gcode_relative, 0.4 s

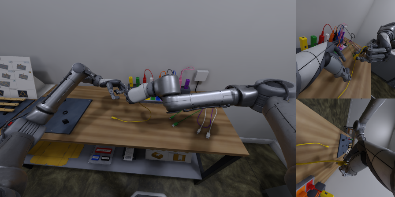R 558 127 181, 70 44 -56, -56 83 -4, 3, tips 16 37 134, 17 64 135, 7 49 68, -12 47 60. L 580 186 154, -59 -59 -56, -71 70 0, 14, tips 16 -29 122, 18 -72 124, 7 -47 80, -11 -43 71. Base. Head 4 42. Camera 139 8 555, 74 5 -68, 7 -100 0

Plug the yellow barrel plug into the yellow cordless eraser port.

T1 G91 G1 X-0.2 Y0.0 Z0.4 A0.0 B0.0 C0.0 S0.0
T2 G91 G1 X-6.2 Y28.8 Z-11.2 A10.2 B-10.0 C6.6 S14.7
